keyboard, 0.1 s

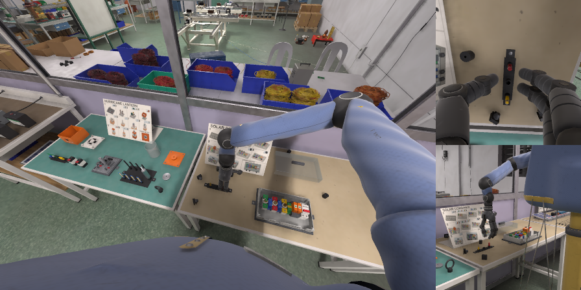R 40 809 386, 0 100 0, -24 0 -97, 35, tips 0 -29 177, 15 28 178, -15 28 178. Base. Camera 905, 0 77 64, 100 0 0

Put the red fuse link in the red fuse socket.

> f7 s1 x5 thumb 0 4 0 index 0 -5 0 middle 0 -5 0
